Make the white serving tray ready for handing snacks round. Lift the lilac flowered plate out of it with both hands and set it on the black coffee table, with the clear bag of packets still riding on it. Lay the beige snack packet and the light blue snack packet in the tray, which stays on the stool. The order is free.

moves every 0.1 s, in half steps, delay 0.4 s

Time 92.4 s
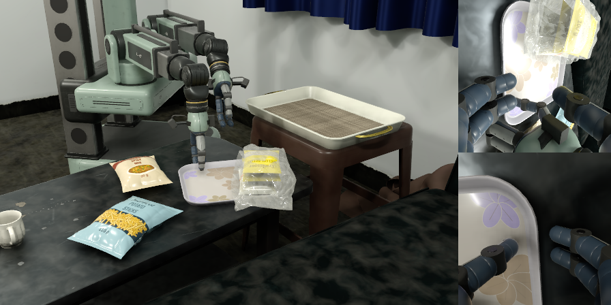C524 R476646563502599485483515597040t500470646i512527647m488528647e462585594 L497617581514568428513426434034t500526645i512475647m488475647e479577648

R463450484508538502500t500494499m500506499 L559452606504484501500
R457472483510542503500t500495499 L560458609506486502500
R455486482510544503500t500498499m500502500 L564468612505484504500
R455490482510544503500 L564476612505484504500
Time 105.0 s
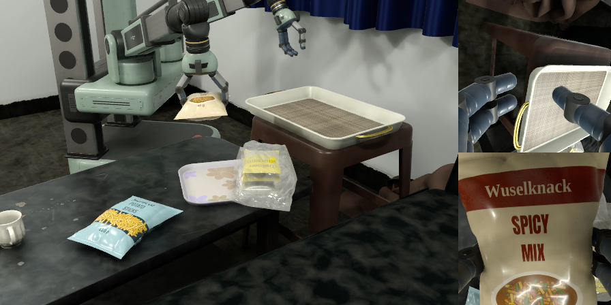C524 R484602559507599508600494493080t500451646i512548647m488548647e468548575 L558593687537582456554443438034t500526645i512475647m488475647e514551723

R629498544509536490500
R626498545512536489500
R626498547512536489500
R626498547512538489500
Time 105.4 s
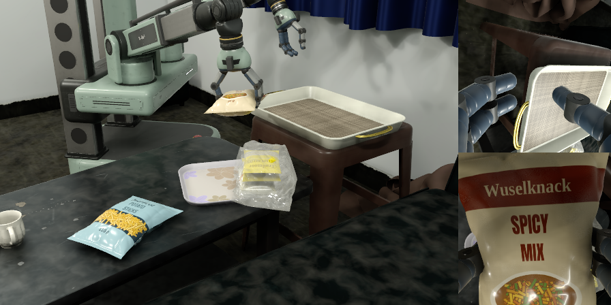C524 R506602564512599502595489471080t500451646i512548647m488548647e485548582 L558593687537582456554443438034t500526645i512475647m488475647e514551723

R626498545514538490500
R626498545514536490500
R626496545514536490500
R628498548514536490500
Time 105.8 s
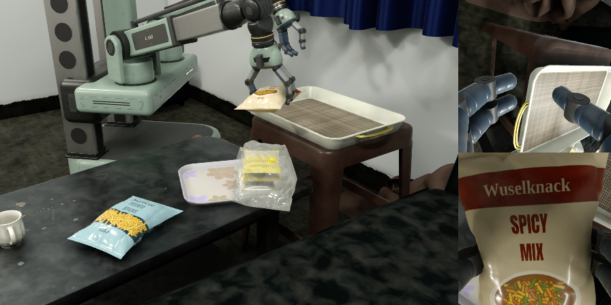C524 R529602572518598505586487450080t500451646i512548647m488548647e501548586 L558593687537582456554443438034t500526645i512475647m488475647e514551723

R624504547514536490500
R608530542511532491500
R590558534509526492500
R556580522506516495500
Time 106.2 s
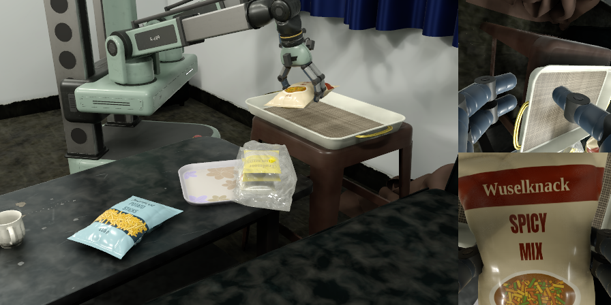C524 R552602580525597508572487432080t500451646i512548647m488548647e518549590 L558593687537582456554443438034t500526645i512475647m488475647e514551723

R528588511503508497500
R505578504
R499560502
R498534499
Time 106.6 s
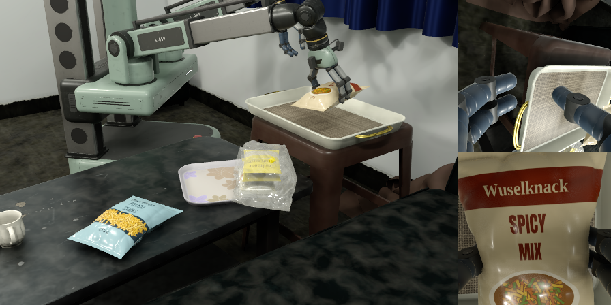C524 R571606587531595509556490418080t500451646i512548647m488548647e532553595 L558593687537582456554443438034t500526645i512475647m488475647e514551723

hold
hold
R500498500
hold
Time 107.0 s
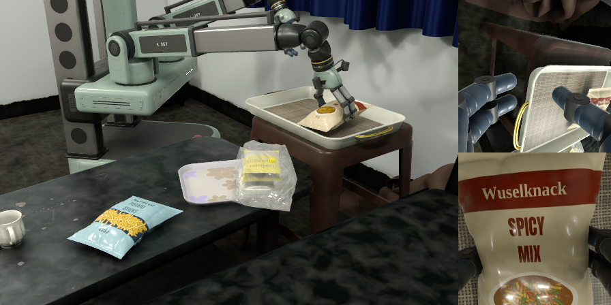C524 R575620589533594510553490416080t500451646i512548647m488548647e534566596 L558593687537582456554443438034t500526645i512475647m488475647e514551723

hold
hold
hold
hold
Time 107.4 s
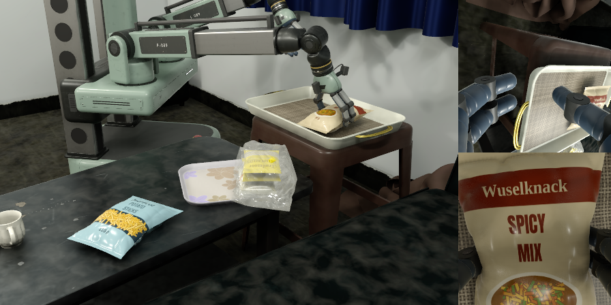C524 R575623588533594510553490416080t500451646i512548647m488548647e534568596 L558593687537582456554443438034t500526645i512475647m488475647e514551723

Rt500491500i500510500m500511500
Rt500498502i500508501m500509500
Rt500497502i500513499m500513499
Rt500497502i500511499m500511499
Rt500494501i500511499m500510499
Rt500493500i500508499m500508499
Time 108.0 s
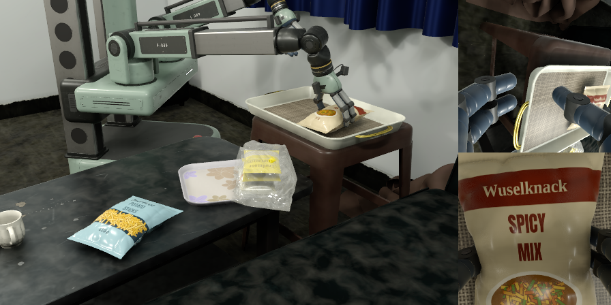C524 R575623588533594510553490416089t500446646i512552647m488553647e534568596 L558593687537582456554443438034t500526645i512475647m488475647e514551723

Rt500492499i500507499m500508499
Rt500492499i500507499m500507499
Rt500493499i500506499m500507499
Rt500494499i500506499m500507499
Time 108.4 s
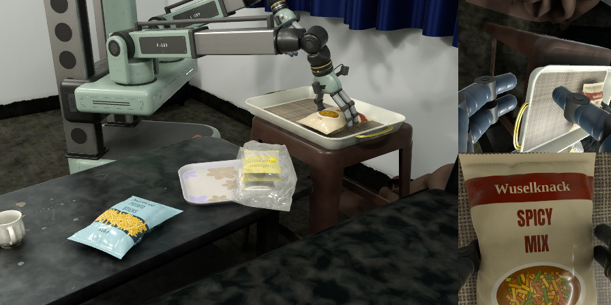C524 R575623588533594510553490416107t500441648i512566646m488565646e534568596 L558593687537582456554443438034t500526645i512475647m488475647e514551723

Rt500493498i500506498m500507498
Rt500492498i500506498m500507497
Rt500492497i500506498m500507497
R500494500t500492497i500505499m500505498
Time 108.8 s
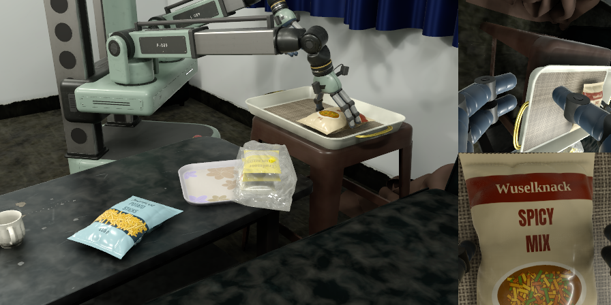C524 R575623588533594510553490416124t500432647i512573645m488574645e534568596 L558593687537582456554443438034t500526645i512475647m488475647e514551723

R500480500t500493497i500505498
R500460500i500503499
R500436500
R494418498
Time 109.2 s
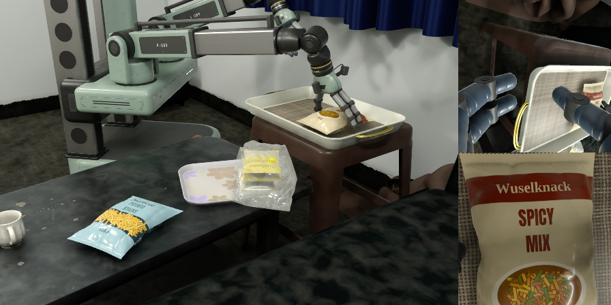C524 R575623588533594510553490416126t500424644i512581643m488583642e534568596 L558593687537582456554443438034t500526645i512475647m488475647e514551723

R478408485495498503500
R454414467492496504500
R428440448489494507500
R409468436487494507500
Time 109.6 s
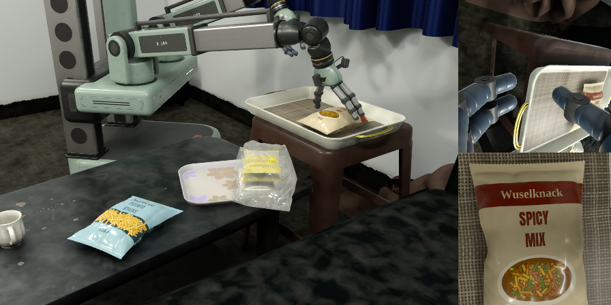C524 R575615588533594509553490416126t500418642i512585642m488585642e534563596 L558593687537582456554443438034t500526645i512475647m488475647e514551723

R399488429485494508500
R395494428484492510500
R393498425482492509500
R393498425482492509500
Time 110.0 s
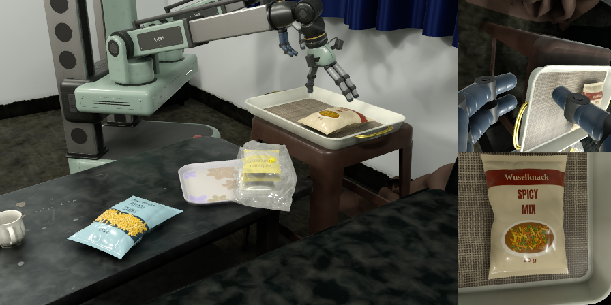C524 R566602582530595506555487418126t500417642i512585642m488585642e530550594 L558593687537582456554443438034t500526645i512475647m488475647e514551723

R395498426482494509500
R395498426484494510500
R395498426484492510500
R395498426484492510500
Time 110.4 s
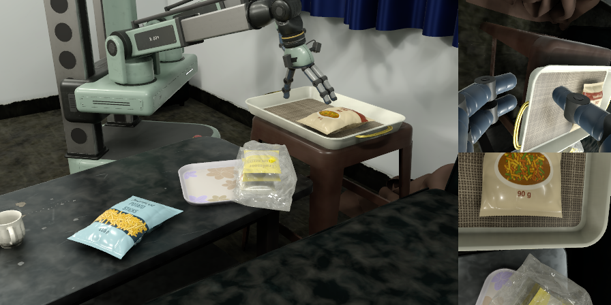C524 R548602569526597498560482422126t500417642i512585642m488585642e516549587 L558593687537582456554443438034t500526645i512475647m488475647e514551723

R395498426484492510500
R395498426484494510500
R395498426486492510500
R395498426488492513500
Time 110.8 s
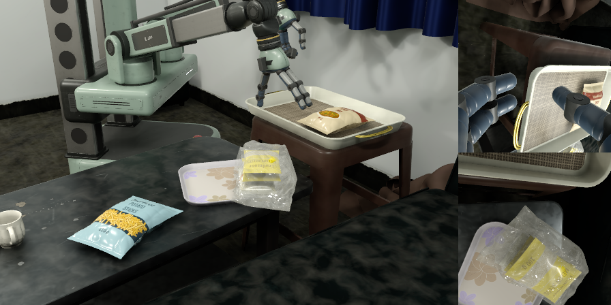C524 R529602556521597490564478426126t500417642i512585642m488585642e502549581 L558593687537582456554443438034t500526645i512475647m488475647e514551723

R395498426489492515500
R395498426491494516500
R395498426493494517500
R396498424493492517500
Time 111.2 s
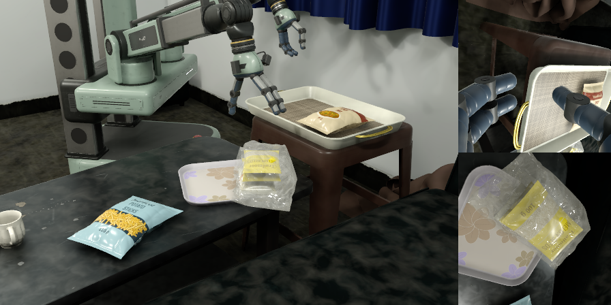C524 R511602543516597482569476432126t500417642i512585642m488585642e488549574 L558593687537582456554443438034t500526645i512475647m488475647e514551723

R398498424494492519500
R396498424494492519500
R397498426494492519500
R395498426492494519500
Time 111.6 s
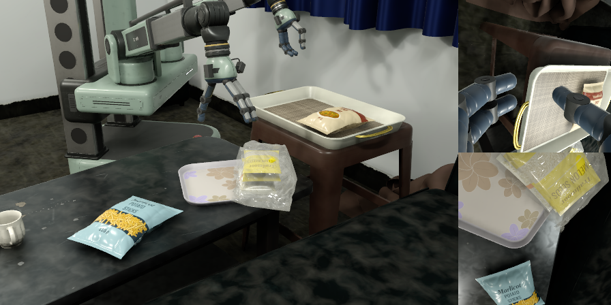C524 R492602529508597478574479436126t500417642i512585642m488585642e477549565 L558593687537582456554443438034t500526645i512475647m488475647e514551723

R395498426492494519500
R395498426493494517500
R395500426495492517500
R399506427495492517500
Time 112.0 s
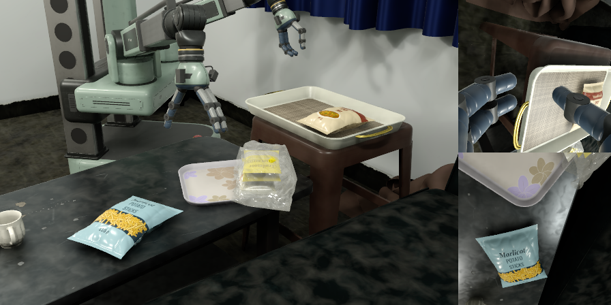C524 R473602516498597475579486440126t500417642i512585642m488585642e466549555 L558593687537582456554443438034t500526645i512475647m488475647e514551723

R411530437495492517500
R428558448494494513500
R453580469
R478588485
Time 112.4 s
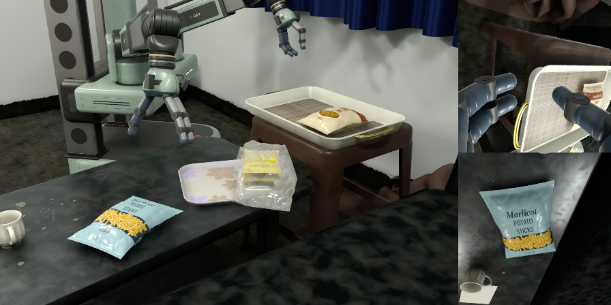C524 R455602503490595471583492444126t500417642i512585642m488585642e455549545 L558593687537582456554443438034t500526645i512475647m488475647e514551723

R493578496499500502500
R500560500
R501536503
hold
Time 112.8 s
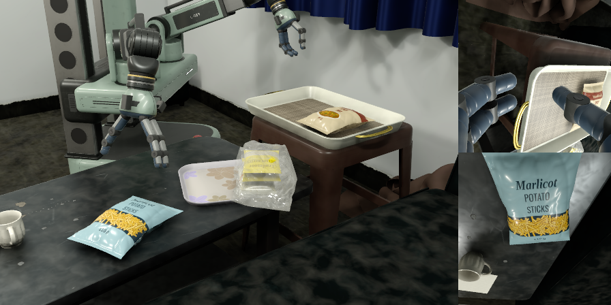C524 R443612494484594468585496447126t500417642i512585642m488585642e447557538 L558593687537582456554443438034t500526645i512475647m488475647e514551723

hold
hold
R498508493
R496522486
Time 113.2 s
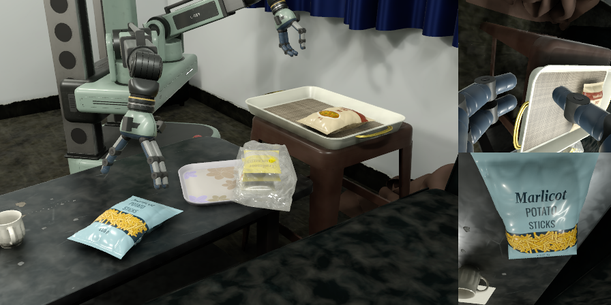C524 R442623494484594469585497447126t500417642i512585642m488585642e447568538 L558593687537582456554443438034t500526645i512475647m488475647e514551723

R493538477
R492548470
R492560466
R491566468
R493566475
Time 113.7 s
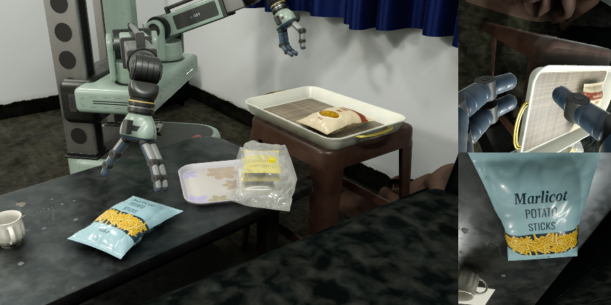C524 R442625493484594469585497447126t500417642i512585642m488585642e446570537 L558593687537582456554443438034t500526645i512475647m488475647e514551723

R496560486
R498552493
R498540499
R500524500
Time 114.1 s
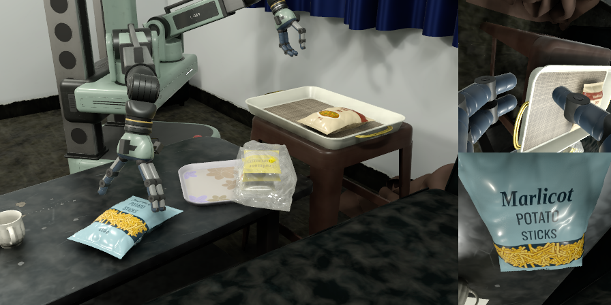C524 R441635488484594469585497447126t500417642i512585642m488585642e445578531 L558593687537582456554443438034t500526645i512475647m488475647e514551723

hold
hold
hold
Rt500503502i500495503m500494503
